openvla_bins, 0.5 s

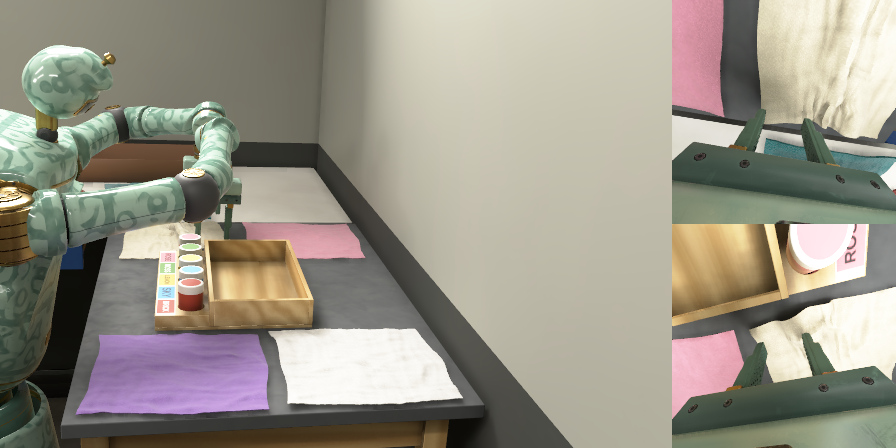R -267 20 1706, -9 95 29, -98 -4 -20, 50. L -313 -38 1884, -10 95 28, -98 -5 -20, 50. Base. Camera 585, 6 -95 -29

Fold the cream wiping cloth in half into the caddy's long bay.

142 148 139 128 128 128 116 140 148 140 128 128 128 116 128 128 128
